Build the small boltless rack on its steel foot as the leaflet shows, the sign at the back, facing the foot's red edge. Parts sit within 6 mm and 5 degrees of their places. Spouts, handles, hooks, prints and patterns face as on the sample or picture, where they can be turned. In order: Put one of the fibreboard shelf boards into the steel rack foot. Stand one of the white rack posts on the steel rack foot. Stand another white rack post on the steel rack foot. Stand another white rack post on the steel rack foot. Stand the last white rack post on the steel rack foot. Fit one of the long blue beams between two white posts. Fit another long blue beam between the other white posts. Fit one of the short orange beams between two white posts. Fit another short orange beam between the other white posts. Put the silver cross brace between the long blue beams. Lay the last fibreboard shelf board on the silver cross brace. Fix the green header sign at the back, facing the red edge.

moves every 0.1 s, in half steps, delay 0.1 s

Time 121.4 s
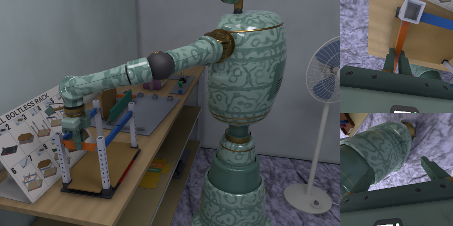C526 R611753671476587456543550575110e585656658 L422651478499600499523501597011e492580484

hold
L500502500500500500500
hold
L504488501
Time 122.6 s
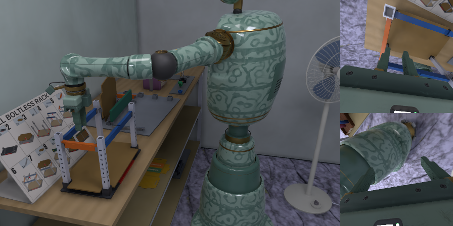C526 R610753671476587456544550575110e585656658 L422635487499600499517501599029e495579482

hold
hold
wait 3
L499500502
hold
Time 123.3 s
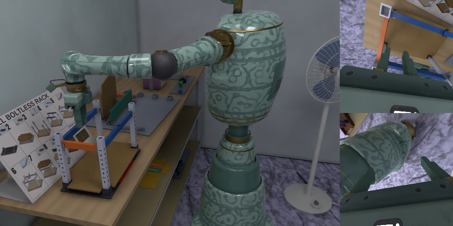C526 R610753671476587456544550575110e585656658 L422634489499600500516501599029e495579482

hold
hold
B502497497
B507490490
B513479480
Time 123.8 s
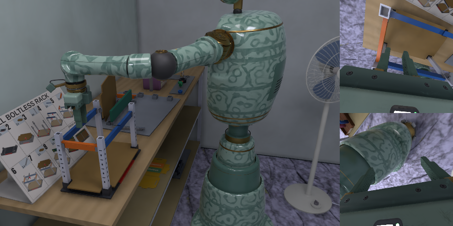C526 R611753671476587457544550575110e586656658 L422634489499600500517500599029e495579483

B519469470
L501496509498500499500 B524461462
B528456457
B529454455
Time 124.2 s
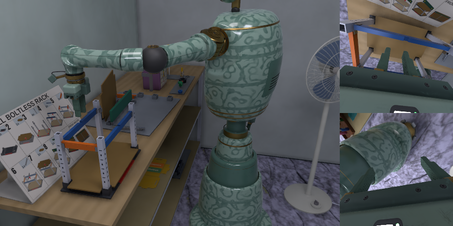C526 R617753683472587459550550571110e591656672 L414634517499600500524500597029e486579504

B528455457
B525459461
B521466467
B515476476
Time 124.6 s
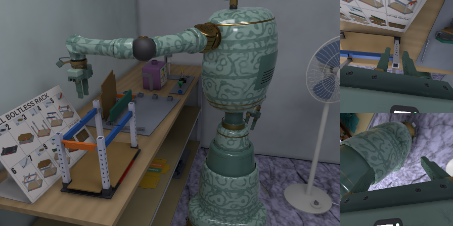C526 R628753701467587462558550564110e601656693 L406634562499600499536501593029e476579539

B509487487
B504494494
B506495493
B511490487
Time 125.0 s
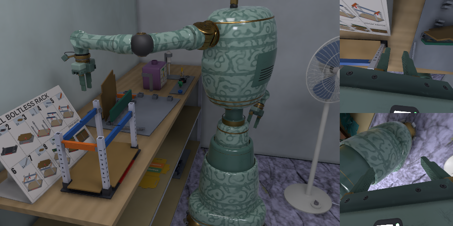C526 R633753707466587464561550561110e605656700 L405634579499600499541501591029e473579553

B518483479
B524478473
B528474468
B530472465
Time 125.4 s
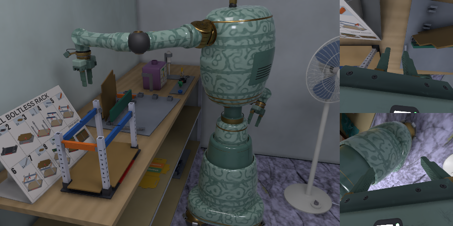C526 R637753713464587466565550558110e609656708 L402634598499600500546501589029e468579569

B531470463
B532470463
B531471464
B528474468
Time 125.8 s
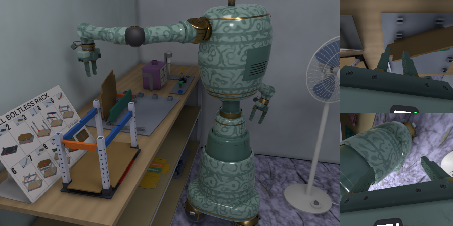C526 R643753724461587470570550552110e616656723 L399634631499600500554501584029e462579600

B524477472
B519482478
B514488484
B507494492
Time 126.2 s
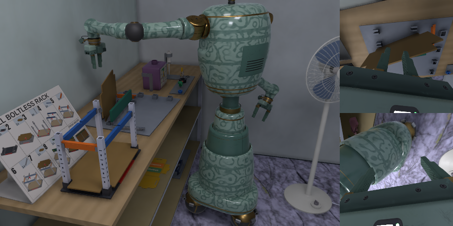C526 R651753734458587473574550545110e623656735 L399634664499600499561501579029e459579625

hold
hold
hold
hold
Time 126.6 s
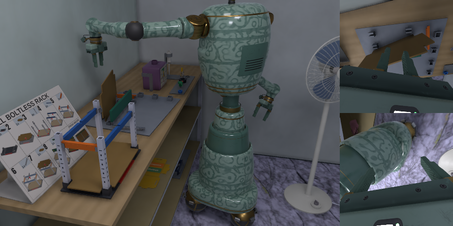C526 R653753736457587474575550544110e625656737 L399634671499600500563501578029e459579629

L503500505
L513500513
L527500526500498500500
L545502549500490500500
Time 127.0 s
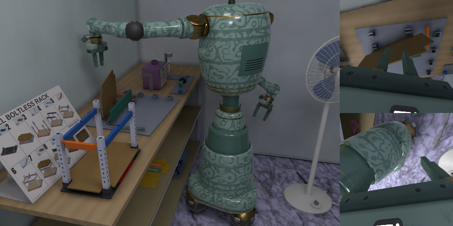C526 R653753736458587474575550544110e625656737 L400634672499600500563501578029e459579629

L559504570500484500500
L564506581500480500500
L563510582501480498500
L561518582501478498500
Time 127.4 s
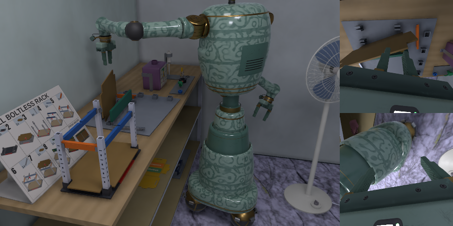C526 R653753736458587474575550544110e625656737 L411635685499600499555501584029e458578630

L558530579501478498500
L550552565500478500500
L541572554500478500500
L529588539502476501500e490506537
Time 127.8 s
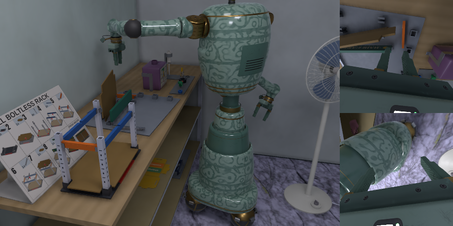C526 R653753736458587474575550544110e625656737 L423642702499600499541501591029e456578638

L519596525503476499500e492514535
L510600514503478499500
L504604506502482501500
L499602502502488501500
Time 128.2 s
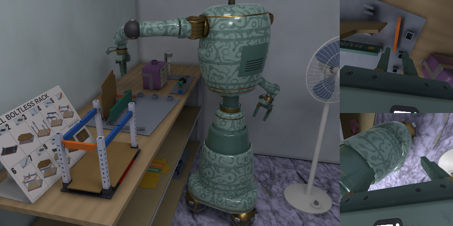C526 R653753736458587474575550544110e624657737 L428662708500600499525501597029e454581646

L498594499
L499572497
L499546497
L498522499
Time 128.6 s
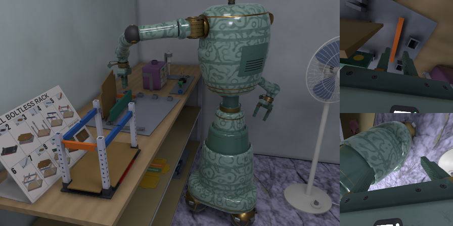C526 R653753736458587474575550544110e624656737 L428680709500600500520500598029e453588653

hold
hold
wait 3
L501498498
hold
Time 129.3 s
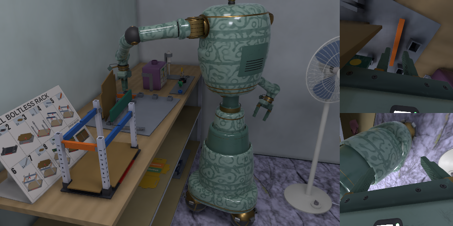C526 R653753736457587474575550544110e624656737 L427684708499600500521500598029e453589654

hold
hold
L501516498
L499534497
L501546498499498502500
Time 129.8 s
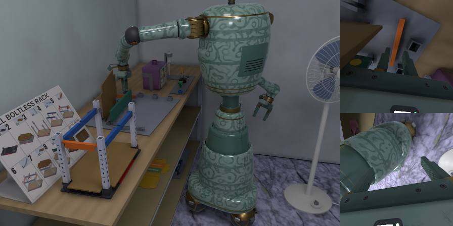C526 R653753736457587474575550544110e624656737 L428685708499600500521500598029e453589654

L500548500
L500540500
L500526500
L500512500
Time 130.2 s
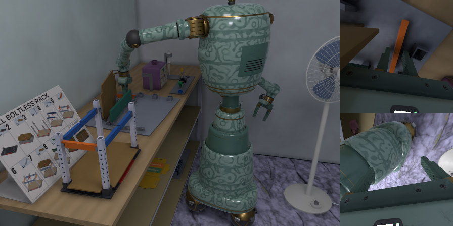C526 R653753736458587474575550544110e624656737 L427694708499600500520500598029e454594658

hold
hold
hold
L500498500500500500471
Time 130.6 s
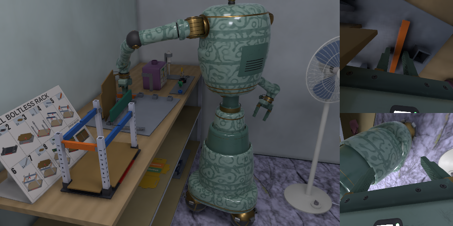C526 R653753736457587474575550544110e624656737 L427697708499600500520500598029e454595659

hold
hold
hold
L500494500
L500486500
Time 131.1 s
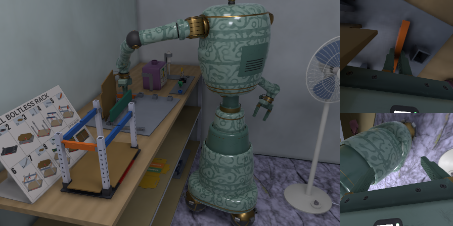C526 R653753736457587474575550544110e624656737 L427696708499600500520500598011e454595659

L503470497
L506450494
L518434485500502500500
L537424470500506500500
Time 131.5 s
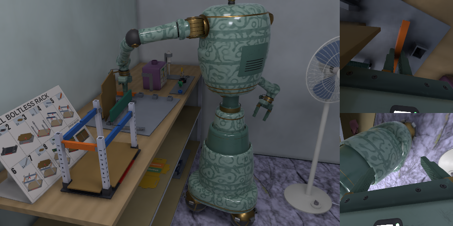C526 R653753736458587474575550544110e624656737 L428691708498600500520500598011e454592655

L549422455498508499500e509460418
L551426443499508497500e517470413
L542434432499508497500
L527444419501510498500
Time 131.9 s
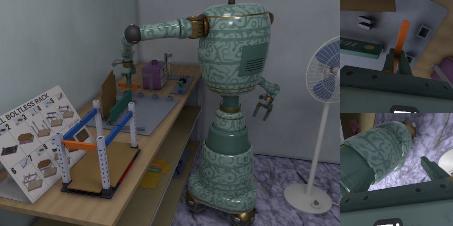C526 R653753736457587474575550544110e624656737 L435677701498600500524500597011e456584639

L514454410500508500500
L502464406
L497476417498502499500e546506427
L495486439e534508450
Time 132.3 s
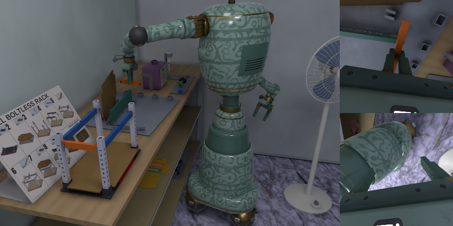C526 R653753736457587474575550543110e625656737 L440665681498600501529500596011e464583618

L497492465
hold
hold
hold
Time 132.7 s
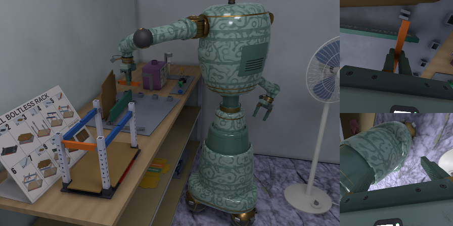C526 R653753736457587474575550544110e624656737 L440663673499600500530500596011e469584610

hold
hold
B498503503
B493508508
B488514513
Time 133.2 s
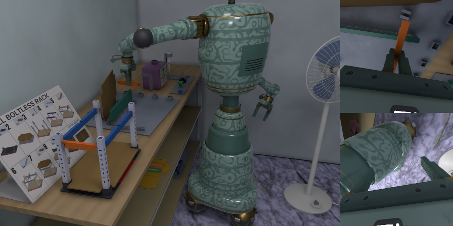C526 R653753736458587474575550544110e624656736 L440663672499600500529500596011e469584610

B484519518
L499500496 B481523523
B478526527
B475529529
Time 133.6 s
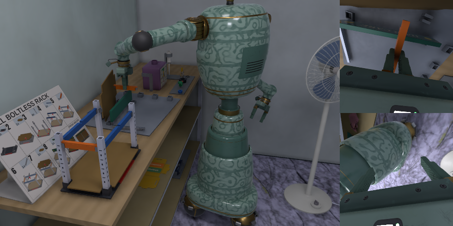C526 R645753729459587471572550548110e618656729 L436663652499600500524500597011e470584595

B473531531
B472532531
B472532531
B474530530
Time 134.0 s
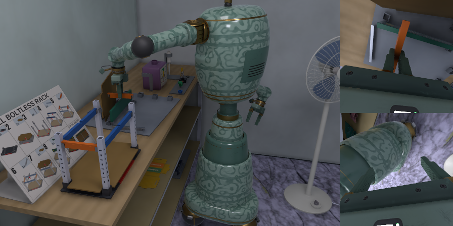C526 R635753717462587468567550555110e608656715 L434663622499600500515500599011e472584568

B476528528
B479525525
B482521521
B487516516
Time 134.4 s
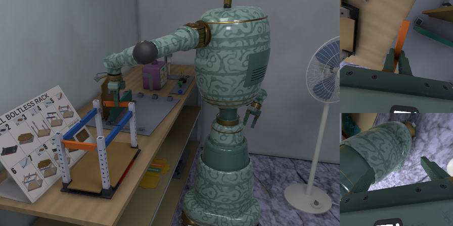C526 R628753707464587465563550559110e600656701 L434663598499600500508500600011e477584544

B491511510
B496505505
hold
hold
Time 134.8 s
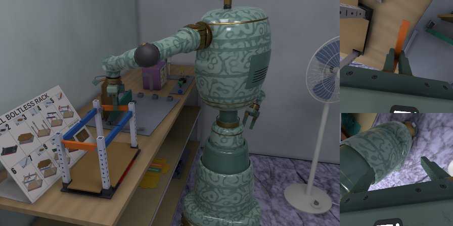C526 R625753702466587464561550561110e597656696 L435663586499600500504500600011e479584534

hold
hold
L504486489
L506468477500502500500
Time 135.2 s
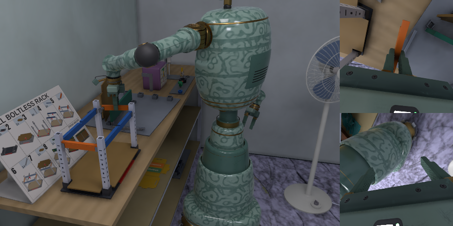C526 R625753702466587464561550561110e597656696 L435663586499600500504500600011e479584534

L511446461500508500500
L513430448500512500500
L515422437500514500500
L512422432501516498500e556488470
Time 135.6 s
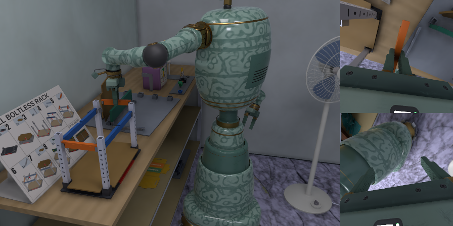C526 R625753702466587464561550561110e597656696 L437651577498600500510500599011e488583529

L511428430499516497500e550486477
L508436425498514499500e549484479
L505452417498510499500
L501468416500506500500
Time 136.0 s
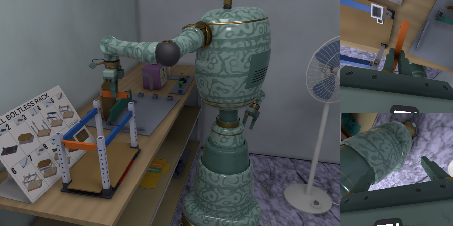C526 R625753702466587464561550561110e597656696 L439636562499600500521500598011e499580523

L500492439
L499508466
L499510485
hold
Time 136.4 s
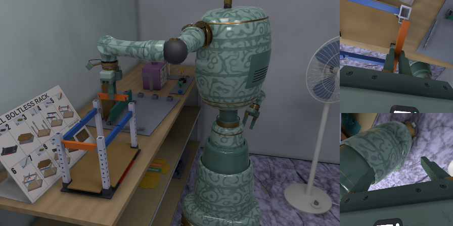C526 R625753702466587464561550561110e598656696 L439635551499600500523500597011e506578521

hold
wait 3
L501500503
hold
L499500502
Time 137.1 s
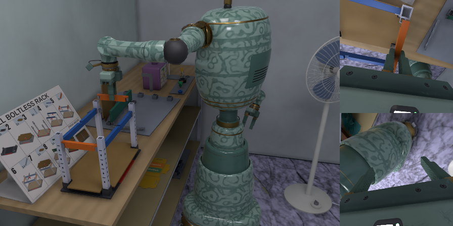C526 R625753702466587464561550561110e597656696 L439636550499600500522500597011e506578521

hold
hold
L502502501
L502506501
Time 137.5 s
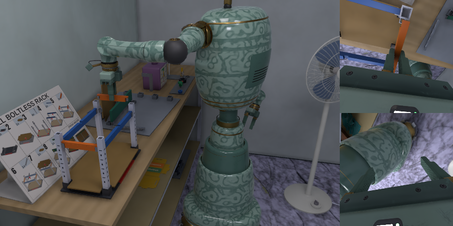C526 R625753702466587464561550561110e597656696 L439636551499600500522500597011e506578521

L500512500
L500518500
L500522500
L500524500500498500500
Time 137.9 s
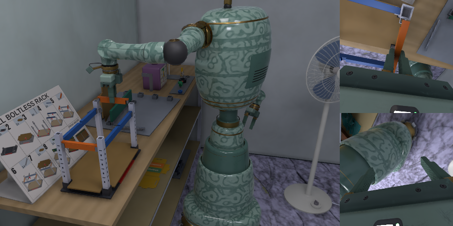C526 R625753702466587464561550561110e597656696 L439639551499600500522500597011e506578521

L500528500
L498530499500500500500e497516501
L498524499
hold
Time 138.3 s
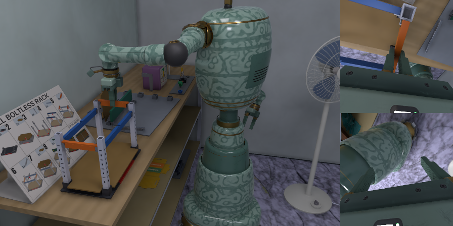C526 R625753702465587464561550561110e597656696 L440643551499600500522500598011e505580521

L498510499
hold
L498510499
L496520499
L496530499
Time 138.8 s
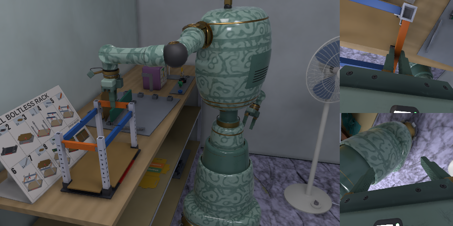C526 R625753702465587464561550561110e597656696 L440644551499600500522500598011e505581521

L496538499
L497542497
L496540499
L496536499
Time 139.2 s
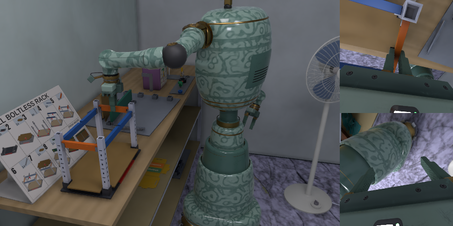C526 R625753702465587464561550561110e597656696 L439649551499600500522500598011e505582521

L496528499
L499526497
L499520497
L501512496
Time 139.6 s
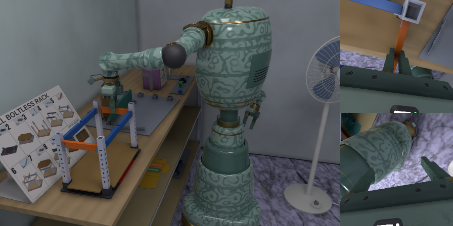C526 R625753702465587464561550561110e597656696 L439651551499600500522500598011e504582521

hold
L501510498
hold
hold
L501512498500500500519
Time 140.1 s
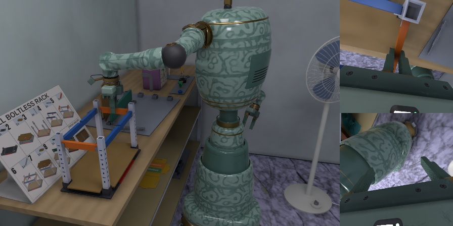C526 R625753702465587464561550561110e597656696 L439651551499600500522500598011e504582521

hold
hold
L500500500500500500500
L502492501e500504500
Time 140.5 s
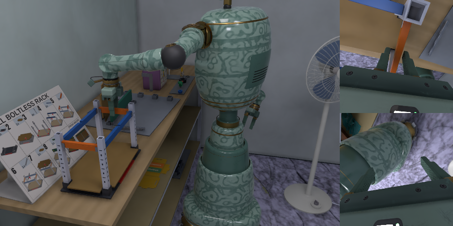C526 R625753702466587464561550561110e597656696 L439653551499600500522500598030e504582521

L502482501e504504499
L499466502
L501442504
L504440527
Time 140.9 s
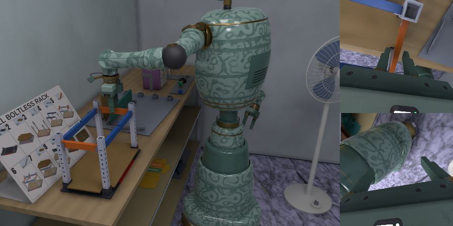C526 R625753702466587464561550561110e596657696 L439647551499600500522500598030e505582521

L511460561
L513494587
L514528596e457518515
L514552591500496500500e451526519
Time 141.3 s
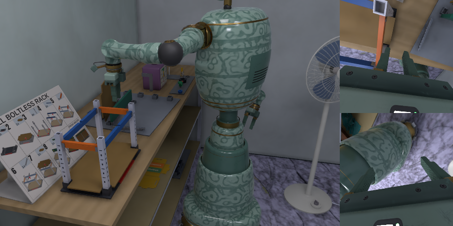C526 R625753702466587464561550561110e597656696 L441642565499600500522501598030e502580522

L514566585501494498500
L512576578501494498500
L510584571
L508588564
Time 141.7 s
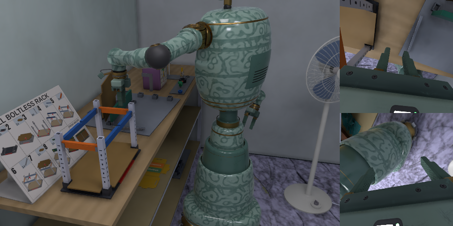C526 R625753702466587464561550561110e597656696 L444656582500600499519501598030e490584527

L508592558
L506592553
L503592547
L504580537
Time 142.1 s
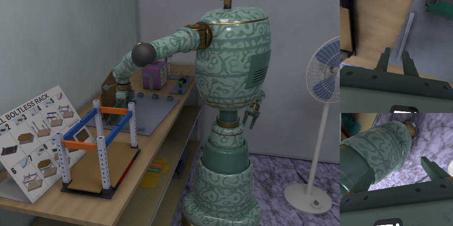C526 R625753702466587464561550561110e597656696 L445676594500600499519501598030e476585537

L504558527
L502532513
L501512504
hold
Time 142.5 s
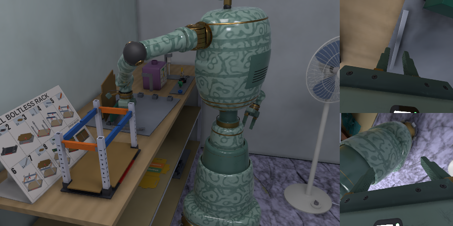C526 R625753702466587464561550561110e597656696 L445686599500600500519500598030e466586547

hold
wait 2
L500516500
L500532500
L500540500
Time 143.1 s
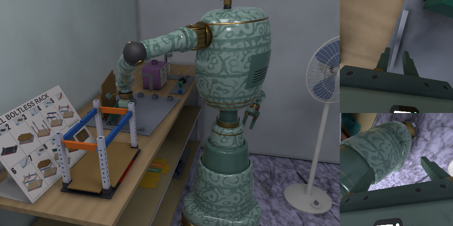C526 R625753702466587464561550561110e597656696 L445688599500600500519500598030e466586548

L500540500502498501500
L502532501e494514513
L502522501
L500512500
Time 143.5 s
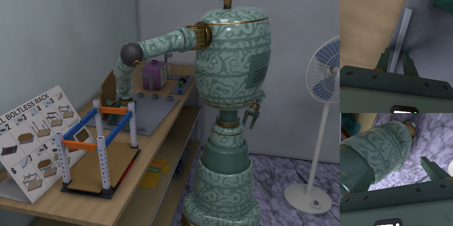C526 R625753702466587464561550561110e597656696 L445696600500600500518500598030e463588552

hold
L501500498
hold
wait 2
L500498500500500500470
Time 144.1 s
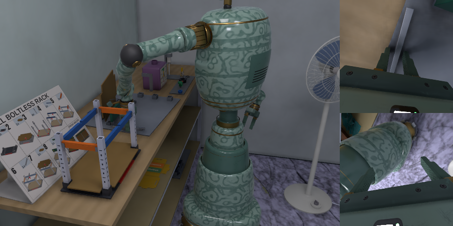C526 R625753702466587464561550561110e597656696 L446697599500600501518500598030e462589553

hold
hold
L500500500
L500496500
L500486500
